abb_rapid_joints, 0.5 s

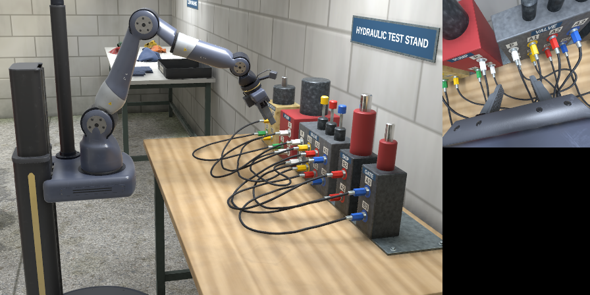R joints 11 31 76 9 43 -16, 640 -88 227, 51 1 -86, 1 -100 0, 59. Torso joints 515. Base. Camera 45 -1804 694, 23 92 -30, 97 -23 2
MoveAbsJ [11.0,31.1,76.0,8.7,43.3,-16.3], vmax, fine, tool0;
g_MoveTo 58.6;
Set_torso [514.7];
Set_base [0.0,0.0,0.0];

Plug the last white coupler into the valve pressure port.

MoveAbsJ [10.3,17.4,81.5,7.2,51.2,-13.9], vmax, fine, tool0;
g_MoveTo 99.6;
Set_base [0.0,-0.1,0.0];
